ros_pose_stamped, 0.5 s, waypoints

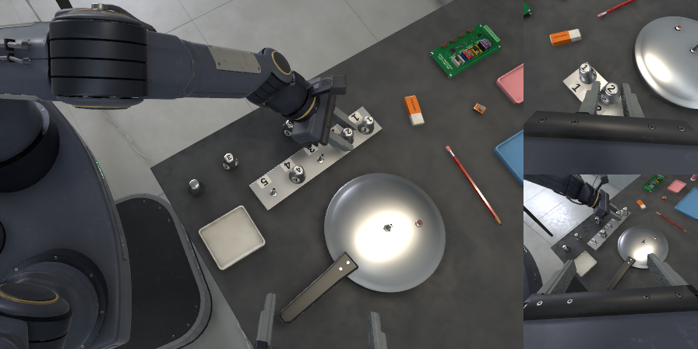R 403 -316 294, 40 65 -65, 84 -54 -3, 110. L 616 -46 49, 59 -41 -70, -57 -82 0, 31. Camera 325 -312 874, 13 29 -95, 92 -39 1
right_pose: {position: {x: 0.4033, y: -0.3164, z: 0.2944}, orientation: {x: -0.800, y: -0.429, z: -0.362, w: 0.214}}
right_gripper: {position: 0.1100}
left_pose: {position: {x: 0.6163, y: -0.0462, z: 0.0486}, orientation: {x: 0.879, y: -0.278, z: 0.370, w: 0.116}}
left_gripper: {position: 0.0313}

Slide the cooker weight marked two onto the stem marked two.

right_pose: {position: {x: 0.4032, y: -0.3164, z: 0.2944}, orientation: {x: -0.800, y: -0.429, z: -0.363, w: 0.213}}
left_pose: {position: {x: 0.6157, y: -0.0469, z: 0.0273}, orientation: {x: 0.879, y: -0.278, z: 0.370, w: 0.116}}
left_gripper: {position: 0.0000}
